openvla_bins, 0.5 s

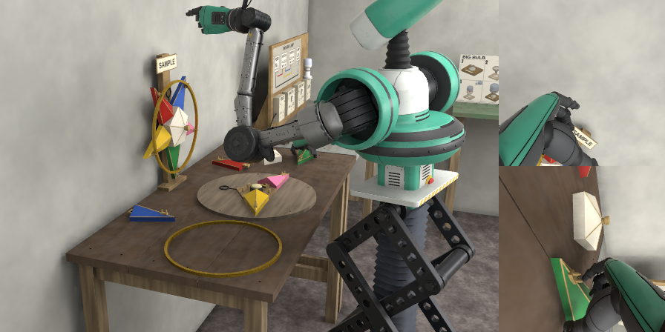R 230 -49 2287, 26 52 81, -92 -13 37, 49, tips 15 3 125, 15 91 125, 7 43 74, -10 40 66, -21 39 60. L -119 -439 1606, -19 -19 96, 98 4 20, 72, tips 15 12 123, 15 -106 124, 6 -44 74, -10 -40 66, -21 -39 60. Base. Camera 720, 0 -95 -33

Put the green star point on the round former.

128 131 128 128 128 128 132 128 128 128 128 128 128 128 128 128 128 128 128 128 128 128 128 128 128 128 128 128 190 128 128 128 128 128 128 128 128 128 128 128 128 128 128 128 128 128 128
